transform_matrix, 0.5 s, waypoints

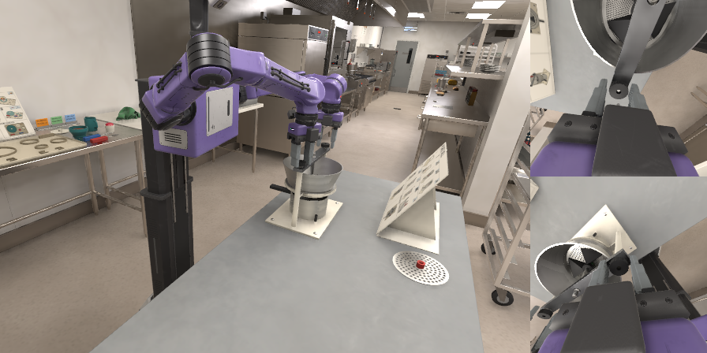R 457 -81 244, 0 0 -100, -58 -81 0, 41. L 493 166 244, 0 0 -100, -100 2 0, 41. Base. Camera 642 -986 567, -29 88 -38, 94 34 6
right matrix: 0.813 -0.582 0.002 0.457 -0.582 -0.813 0.001 -0.081 0.001 -0.002 -1.000 0.244; gripper: 0.041
left matrix: -0.019 -1.000 0.005 0.493 -1.000 0.019 0.000 0.166 0.000 -0.005 -1.000 0.244; gripper: 0.041
base: 0.000 0.000 0.000

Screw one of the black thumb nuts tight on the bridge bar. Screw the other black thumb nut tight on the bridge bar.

right matrix: 0.839 -0.545 0.004 0.457 -0.545 -0.839 0.002 -0.081 0.002 -0.004 -1.000 0.244; gripper: 0.026
left matrix: 0.026 -1.000 0.004 0.492 -1.000 -0.026 0.000 0.166 0.000 -0.004 -1.000 0.244; gripper: 0.026
